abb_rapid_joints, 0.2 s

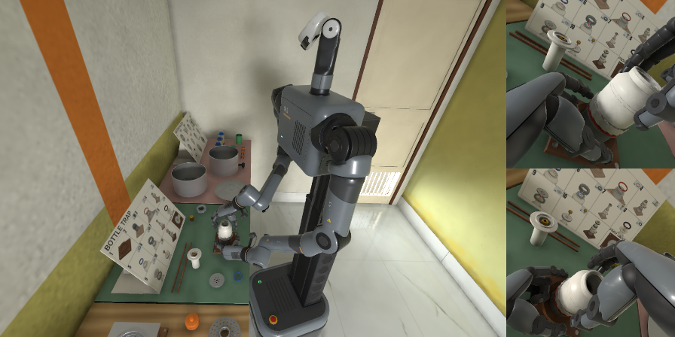R joints -17 11 -49 98 -42 -71 82, 368 -77 125, 0 -1 -100, 90 -44 0, 77, tips 17 0 123, 28 93 125, 6 93 125, -13 40 67. L joints 3 18 -67 64 42 21 58, 368 -58 42, 0 -93 -38, -99 -5 12, 58, tips 17 5 123, 28 -97 125, 6 -44 75, -13 -40 68. Torso joints 878. Base. Camera 501 663 930, -28 -79 -54, -95 30 4
T_ROB_R: MoveAbsJ [-16.5,11.1,-49.4,97.6,-42.2,-70.6,82.4], vmax, fine, tool0;
T_ROB_R: g_MoveTo 76.8;
T_ROB_R: Set_thumb [16.6,0.0,123.4];
T_ROB_R: Set_index [27.8,93.1,124.7];
T_ROB_R: Set_middle [5.6,93.4,124.7];
T_ROB_R: Set_ring [-13.1,40.0,66.6];
T_ROB_L: MoveAbsJ [3.4,17.9,-67.2,64.2,42.3,20.7,58.2], vmax, fine, tool0;
T_ROB_L: g_MoveTo 58.1;
T_ROB_L: Set_thumb [16.8,4.6,123.4];
T_ROB_L: Set_index [28.1,-96.6,125.2];
T_ROB_L: Set_middle [5.6,-43.6,74.5];
T_ROB_L: Set_ring [-13.0,-40.0,68.4];
Set_torso [877.5];
Set_base [0.0,0.0,0.0];

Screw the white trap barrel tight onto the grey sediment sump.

T_ROB_R: MoveAbsJ [-15.7,12.0,-50.3,97.7,-41.4,-71.3,83.3], vmax, fine, tool0;
T_ROB_R: g_MoveTo 76.7;
T_ROB_R: Set_thumb [16.4,-0.1,123.4];
T_ROB_R: Set_index [28.3,93.0,124.7];
T_ROB_R: Set_middle [5.6,93.6,124.6];
T_ROB_R: Set_ring [-13.3,39.9,66.2];
T_ROB_L: MoveAbsJ [3.3,23.7,-68.0,67.8,41.7,21.3,60.6], vmax, fine, tool0;
T_ROB_L: g_MoveTo 58.0;
T_ROB_L: Set_thumb [16.3,4.7,123.2];
T_ROB_L: Set_index [28.7,-96.6,124.5];
T_ROB_L: Set_middle [5.6,-43.9,73.8];
T_ROB_L: Set_ring [-13.1,-40.2,68.4];
Set_base [0.0,-0.2,0.0];
